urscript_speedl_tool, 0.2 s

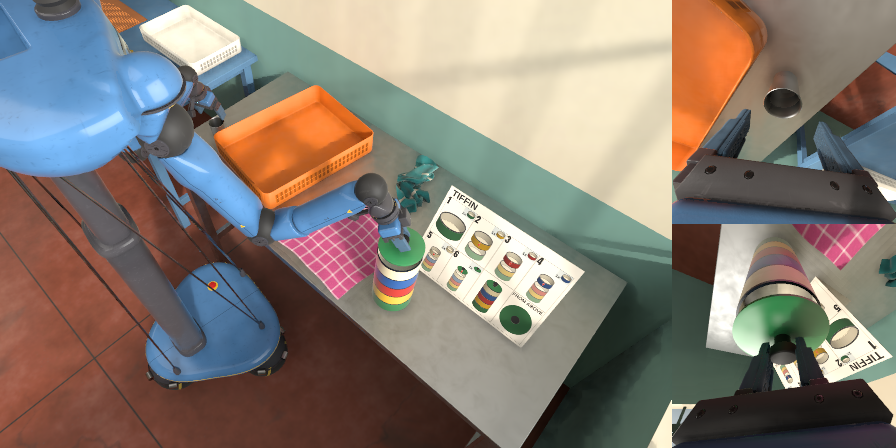R 172 993 653, 43 90 -3, 7 0 100, 32. L -485 1171 1364, 12 94 30, -92 0 38, 87. Base. Camera 1298, 0 81 58, 100 1 0

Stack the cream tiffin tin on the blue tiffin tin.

speedl(in_tool([0.021, -0.005, 0.049, 0.00, 0.00, 0.00]), a=5) # right
rq_move(255) # right
speedl(in_tool([0.000, 0.000, 0.000, 0.00, 0.00, 0.00]), a=5) # left
rq_move(19) # left
set_base([0.000, 0.000, 0.00])
